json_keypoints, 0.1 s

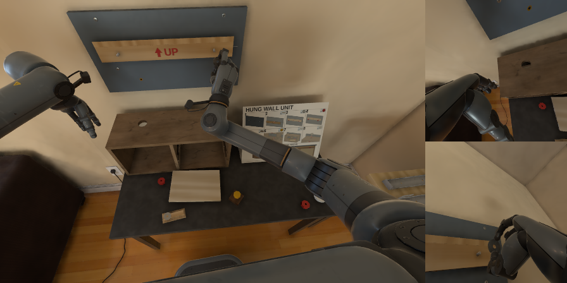R 698 -122 510, 100 -5 -1, -2 -50 87, 12, tips 18 26 108, 26 65 109, 6 44 68, -13 41 61. L 577 322 376, -36 -20 -91, -83 -38 41, 96, tips 17 13 122, 29 -106 123, 6 -107 125, -18 -107 121. Base. Head -9 52. Camera 125 -11 810, 61 -9 -78, -15 -99 0
{"right": {"points": [578.5, -116.4, 511.1, 698.7, -114.1, 496.2, 698.1, -130.1, 524.1], "thumb": [18.1, 26.0, 107.8], "index": [25.6, 65.2, 109.2], "middle": [5.6, 44.0, 68.1], "ring": [-13.3, 41.3, 60.8]}, "left": {"points": [620.9, 345.3, 485.4, 529.2, 299.8, 400.1, 625.2, 343.9, 352.2], "thumb": [16.9, 12.7, 122.0], "index": [29.1, -106.0, 123.5], "middle": [5.6, -106.9, 124.6], "ring": [-18.0, -107.0, 121.0]}, "base": [0.0, 0.0, 0.000], "head": [-0.153, 0.902]}

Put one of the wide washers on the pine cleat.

{"right": {"points": [593.7, -118.4, 514.2, 713.7, -118.7, 504.1, 713.4, -128.7, 521.4], "thumb": [18.9, 28.5, 106.1], "index": [24.6, 60.9, 107.4], "middle": [5.6, 44.0, 68.5], "ring": [-13.2, 41.3, 60.7]}, "left": {"points": [620.9, 345.5, 485.4, 529.2, 299.9, 400.1, 625.2, 344.0, 352.1]}}
